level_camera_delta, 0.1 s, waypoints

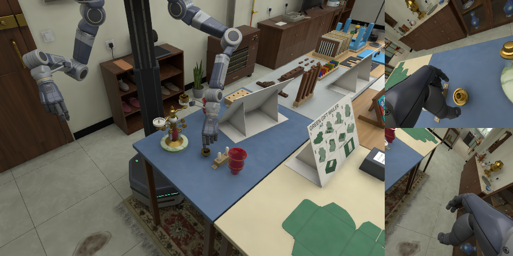R -548 610 857, 1 100 -1, 56 -1 -83, 60, tips 15 9 124, 24 84 125, 6 84 125, -10 40 66, -21 39 59. L 66 830 916, 0 100 -1, 18 1 98, 48, tips 15 -4 124, 15 -89 125, 6 -44 74, -10 -40 66, -21 -40 59. Base. Camera 917, 0 63 78, 100 0 0

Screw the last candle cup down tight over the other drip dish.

R500500500501500500501t499500500i500500500m500501500r500500500l501500499 L504509501500500499501t500500500i500499500m500500499r500500499l500500500 B500500500
